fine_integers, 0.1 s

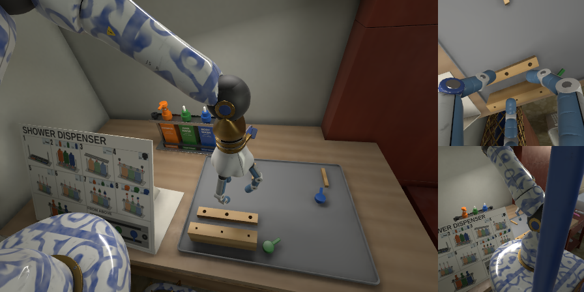R 365 -265 121, 0 0 -100, -80 -60 0, 52, tips 0 -34 147, 29 17 146, -29 17 146. Base. Camera 77 -324 538, 71 21 -68, 20 -98 -9
36546,-26544,12080,-28086,14072,19,5170,0,-3377,14654,2928,1685,14603,-2950,1688,14635,0,0,0

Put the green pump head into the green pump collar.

32095,-31157,10159,-26306,17321,-20,5158,0,-3316,14656,2854,1668,14594,-2891,1718,14626,-7,13,0
